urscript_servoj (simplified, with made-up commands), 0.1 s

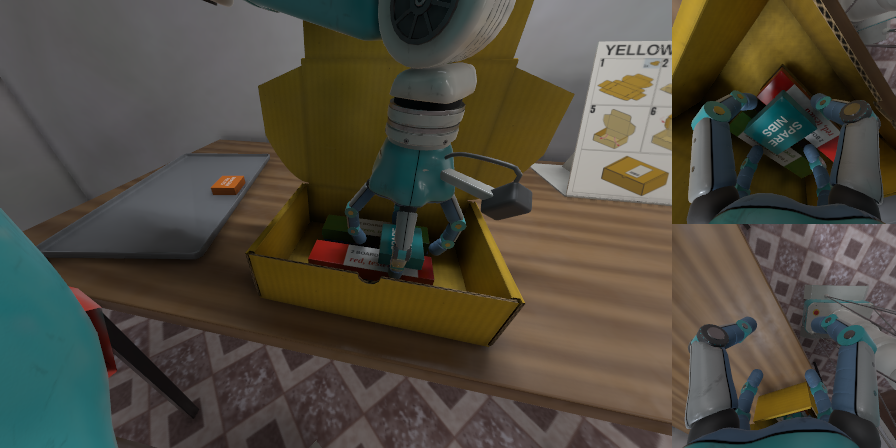R joints 94 60 -90 116 -83 74 117, 407 -198 924, 0 -1 -100, -72 70 0, 79, tips 0 -46 123, 46 0 123, 0 46 123, -46 0 123. L joints 79 46 -86 121 -104 78 -61, 363 139 837, 6 3 -100, -89 -44 -6, 78, tips 0 46 123, 46 0 123, 0 -46 122, -46 0 123. Torso joints 414. Base. Head 40 36. Camera 145 56 1022, 62 52 -59, 64 -77 0
right: servoj([1.6407, 1.0483, -1.5790, 2.0264, -1.4543, 1.2932, 2.0459])
right: rq_move(95)
right: set_thumb([0.000, -0.046, 0.123])
right: set_index([0.046, 0.000, 0.123])
right: set_middle([0.000, 0.046, 0.123])
right: set_ring([-0.046, 0.000, 0.123])
left: servoj([1.3853, 0.8014, -1.5074, 2.1041, -1.8229, 1.3638, -1.0651])
left: rq_move(97)
left: set_thumb([0.000, 0.046, 0.123])
left: set_index([0.046, 0.000, 0.123])
left: set_middle([0.000, -0.046, 0.122])
left: set_ring([-0.046, 0.000, 0.123])
set_torso([0.414])
set_base([0.000, 0.000, 0.0000])
set_head([0.6925, 0.6243])

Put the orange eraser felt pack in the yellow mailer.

right: rq_move(94)
right: set_thumb([0.000, -0.047, 0.123])
right: set_index([0.047, 0.000, 0.123])
left: servoj([1.3974, 0.8079, -1.4973, 2.1091, -1.8047, 1.3716, -1.0679])
left: rq_move(96)
left: set_middle([0.000, -0.047, 0.122])
set_base([0.000, 0.000, 0.0005])
set_head([0.6910, 0.6241])
